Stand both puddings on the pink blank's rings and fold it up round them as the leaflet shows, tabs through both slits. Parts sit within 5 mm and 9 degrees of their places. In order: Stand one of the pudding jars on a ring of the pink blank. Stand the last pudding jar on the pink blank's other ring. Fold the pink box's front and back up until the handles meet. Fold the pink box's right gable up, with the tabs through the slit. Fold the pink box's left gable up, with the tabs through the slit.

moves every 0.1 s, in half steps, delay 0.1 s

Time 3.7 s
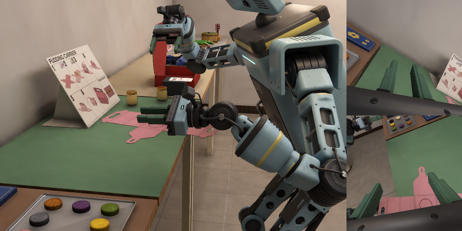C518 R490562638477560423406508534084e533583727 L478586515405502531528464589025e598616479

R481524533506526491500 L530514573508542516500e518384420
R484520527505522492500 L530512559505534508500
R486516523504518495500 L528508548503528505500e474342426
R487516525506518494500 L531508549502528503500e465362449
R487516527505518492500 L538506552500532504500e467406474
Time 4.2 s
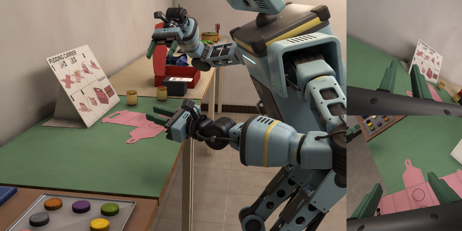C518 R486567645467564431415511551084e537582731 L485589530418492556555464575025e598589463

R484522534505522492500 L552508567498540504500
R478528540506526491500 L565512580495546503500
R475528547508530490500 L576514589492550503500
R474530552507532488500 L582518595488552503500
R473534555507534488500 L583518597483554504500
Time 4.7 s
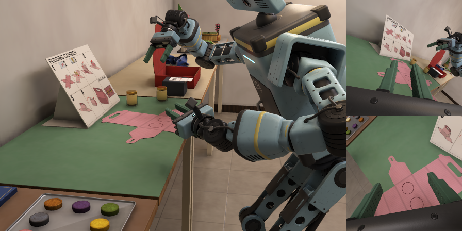C518 R480574657457572445433515573084e543580736 L503592552450493586583470546025e590576459

R473536558507534488500 L584520598478552502500
R474536559507532488500 L580522596473550503500
R475536561507532488500 L577522595470546505500
R473536562508532490500 L571524592467544507500
R472538563508534490500 L564526589463542509500e398496527
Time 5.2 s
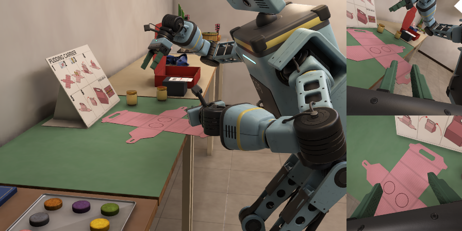C518 R473584673451580464460516590084e548578739 L525597578492515599597480511025e575580462

R473540565510534489500 L559528588460538509500
R472540568510534489500 L550528586457536511500
R473542569509536492500 L544530584453534516500
R474546571509536492500 L533532578451532520500
R474546571511536491500 L526532574449530521500
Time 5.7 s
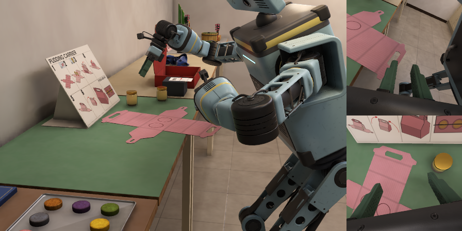C518 R465595691451586488493511599084e550579740 L538605602520554582598491483025e539572480

R475542566512534492500 L516532570450526522500e379432637
R481540560510530494500 L510530567451526524500e399428650
R486534549508526495500 L505526561456524524500e425436647
R490526540508520497500 L502520551462520522500e451446631
R493520523506514498500 L501516535472514516500e473462598
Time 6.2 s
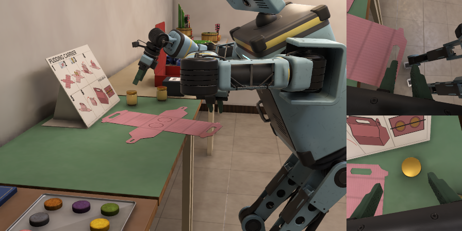C518 R461606706456590507520502598084e549581738 L541613619520586547593499462025e515556518

R495510515504508500500 L500510522482510509500
R499504506502504499500
hold
hold
hold
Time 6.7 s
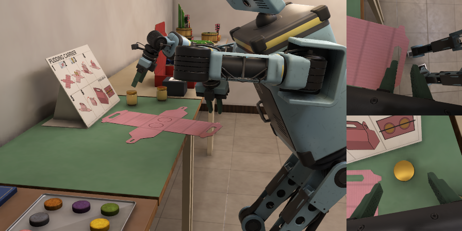C518 R460607708457590511524500597084e548581738 L541615621518591538591500458025e513553526

R494512502
R489526505
R483546506
R475560509
R469568508
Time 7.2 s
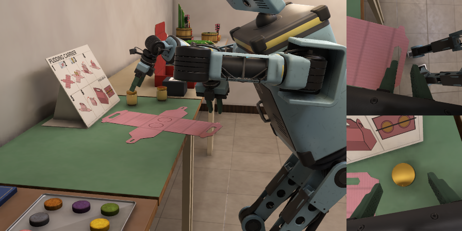C518 R456616710457590511524500597084e548585737 L541615622518590539591500458025e513553526

R469564508 L498500501498500501500
R477548505
R486532504
R494514502
R498504501
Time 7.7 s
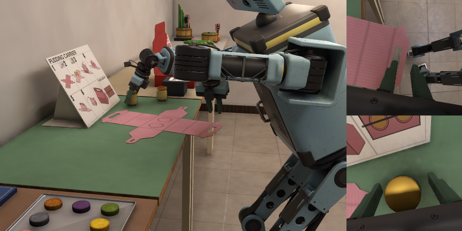C518 R451628711457590511524500597084e546589734 L540615622518591538591500459025e513552526

hold
hold
R500500500500500500460
R500500500500500500460
R500500500500500500465
hold
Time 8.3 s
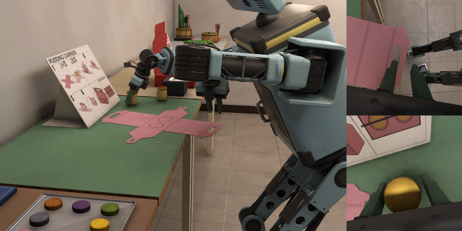C518 R451628711457590511524500597056e546589734 L540615622518591538591500458025e513552526

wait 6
R500496500
R500482500
R501464494
R511448472500494500500
R521444444500484500500
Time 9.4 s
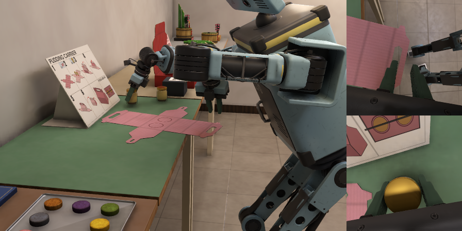C518 R451623710457590510523500597051e545588734 L540615622518591538591500458025e513552526

R533464415500476500500
R543490389500470500500
R548504379500468500500
R548504379497468499500
R547504377497466499500e478518476
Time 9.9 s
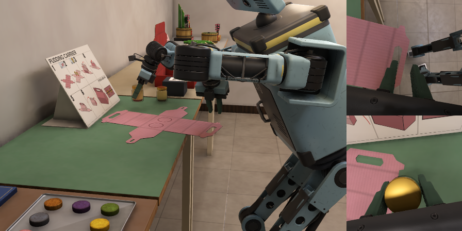C518 R462617683455589500499499600051e542590731 L540615622518591538591500458025e513552526

R547504377500466500500e469518470
R547502380500468500500e464522462
R547502380499468498500e463526453
R546502386499468498500e462524448
R544504394500470500500e462522448
